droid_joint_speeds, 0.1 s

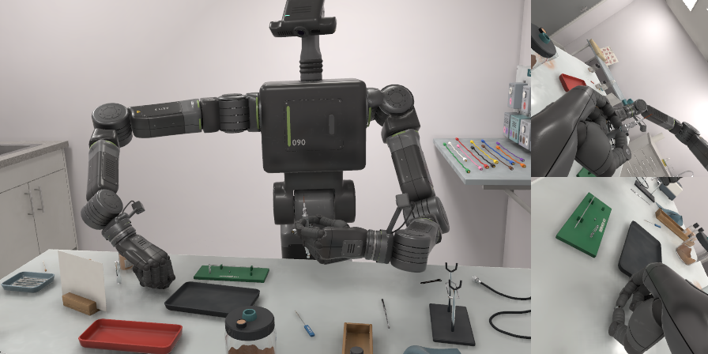R joints 90 77 -120 91 137 -45 -86, 385 -378 -3, 2 6 -100, 34 94 6, 0, tips 18 36 106, 19 53 108, 7 44 69, -10 41 61, -21 40 56. L joints 33 10 -27 74 118 -72 14, 433 -49 173, -67 -72 18, -73 68 0, 0, tips 18 -35 106, 19 -54 108, 7 -45 63, -10 -43 56, -22 -42 51. Torso joints 370. Base. Camera 1378 -68 502, -97 -5 -24, -4 100 -4

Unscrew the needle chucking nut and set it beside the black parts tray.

[0.00, 0.00, 0.00, 0.00, 0.00, 0.00, 0.00, 1.00, -0.006, -0.016, 0.009, -0.009, 0.018, 0.008, 0.000, 0.000, 0.000, 0.000, 0.000, 0.000, 0.000, 0.000, 0.000, 0.00, 0.00, 0.00, 0.00, 0.00, 0.00, 0.00, 1.00, 0.000, 0.000, 0.000, 0.000, 0.000, 0.000, 0.000, 0.000, 0.000, 0.000, 0.000, 0.000, 0.000, 0.000, 0.000, 0.000, 0.000, 0.000, 0.00]
